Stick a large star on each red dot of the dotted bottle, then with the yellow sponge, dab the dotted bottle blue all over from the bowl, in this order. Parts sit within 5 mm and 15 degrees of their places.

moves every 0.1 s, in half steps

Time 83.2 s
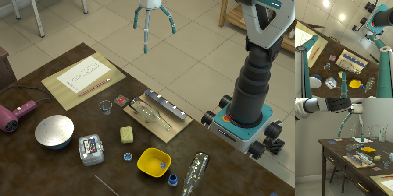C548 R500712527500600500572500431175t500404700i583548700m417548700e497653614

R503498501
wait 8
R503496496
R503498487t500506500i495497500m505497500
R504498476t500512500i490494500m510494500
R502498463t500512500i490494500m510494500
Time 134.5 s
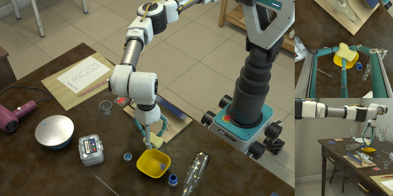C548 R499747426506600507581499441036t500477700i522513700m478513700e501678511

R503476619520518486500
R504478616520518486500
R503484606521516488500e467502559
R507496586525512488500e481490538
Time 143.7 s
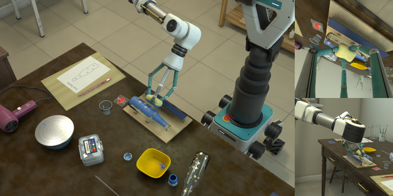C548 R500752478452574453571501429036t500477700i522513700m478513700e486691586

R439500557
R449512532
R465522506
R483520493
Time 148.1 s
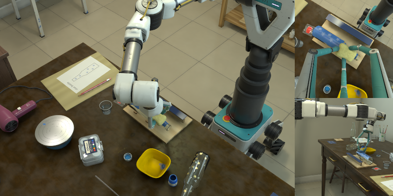C548 R503754456508589544575523439036t500477700i522513700m478513700e500675513

R498484496
R493464490
R493464490e508478489
hold
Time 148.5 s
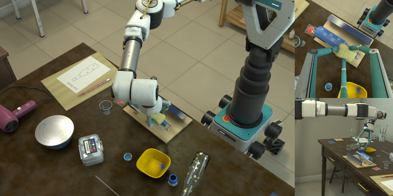C548 R501750455508590544575523438036t500477700i522513700m478513700e500673512

R502490499
hold
hold
hold
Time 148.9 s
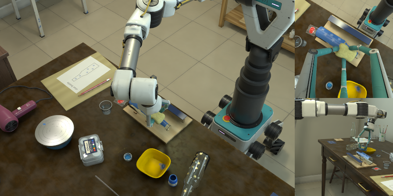C548 R501749454508590544575523438036t500477700i522513700m478513700e500671512

R493490499496498502500
R482482496490498503500
R459476489479494504500
R439476486470492504500
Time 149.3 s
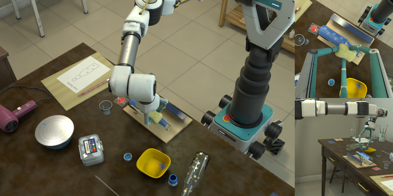C548 R498747453506592539576521439036t500477700i522513700m478513700e499670514

R424480482463488503500
R417488481459488503500
R420504482460488504500
R427520483464488504500
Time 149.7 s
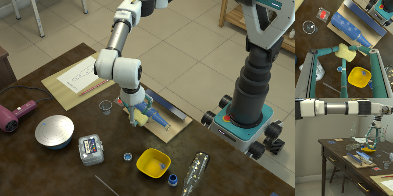C548 R483746449503598517580508441036t500477700i522513700m478513700e493668525

R444546486470490504500
R459566489479494502500
R474576493485496501500
R480574496490498503500
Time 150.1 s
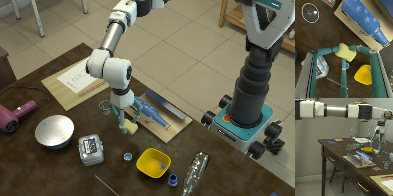C548 R474756446501600503583501444036t500477700i522513700m478513700e490674531

R490562498
R497548499496498502500
R503534501
R503520501
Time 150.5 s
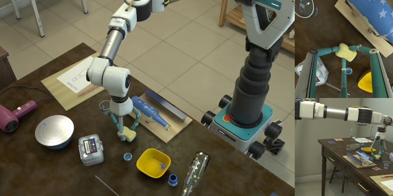C548 R473766445500600501583500445036t500477700i522513700m478513700e489679532

R503510501
R503502501
hold
hold
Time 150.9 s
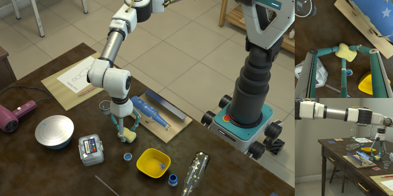C548 R473768445500600500583500445036t500477700i522513700m478513700e489679532

Rt500500499i498499500m502499500
Rt500488500i508505500m492505500
Rt500476500i519511500m481511500
Rt500475499i521512499m479512499
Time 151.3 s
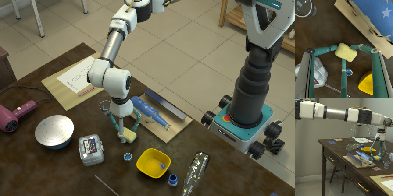C548 R473768445500600500583500445058t500464700i531518700m470518700e489679532

Rt500483499m484509499
Rm493504499
hold
hold
